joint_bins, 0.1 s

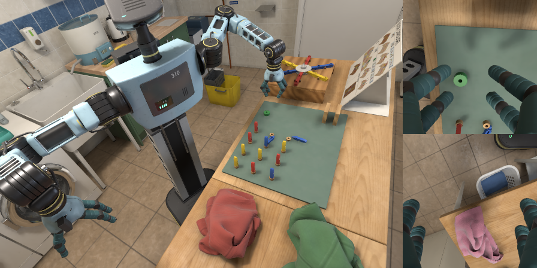R joints -54 85 72 114 -86 107 110, 360 -441 258, 0 0 -100, 0 100 0, 112, tips 19 -66 131, 19 66 131, -19 66 131, -19 -66 131. L joints 75 134 -95 135 -95 72 26, 194 478 116, 0 2 -100, 91 42 1, 41, tips 18 29 131, 19 -29 131, -19 -29 131, -19 29 131. Torso joints 724. Base. Camera 802 -257 776, -66 32 -68, 58 79 -19

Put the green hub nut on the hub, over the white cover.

128 128 128 128 128 128 128 255 128 128 128 128 128 128 128 128 128 128 128 128 127 122 123 134 119 124 153 95 128 128 128 128 128 128 128 128 128 128 128 128 128 128 128 128
